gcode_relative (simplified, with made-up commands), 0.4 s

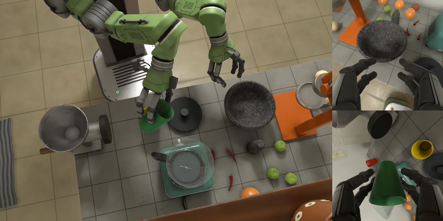R 622 6 1223, 53 -38 -76, -44 64 -63, 60, tips 18 -38 147, 18 38 146, -18 38 146, -18 -39 147. L 551 312 1089, 60 14 -79, 23 -97 0, 50, tips 18 33 147, 18 -33 147, -18 -33 147, -18 33 146. Camera 853 -33 2043, -26 9 -96, 33 94 0

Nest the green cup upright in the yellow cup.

T1 G91 G1 X-23.2 Y-2.0 Z-41.1 A15.1 B3.4 C-2.7 S59.4
T2 G91 G1 X0.0 Y0.0 Z0.0 A0.0 B0.0 C0.0 S50.0
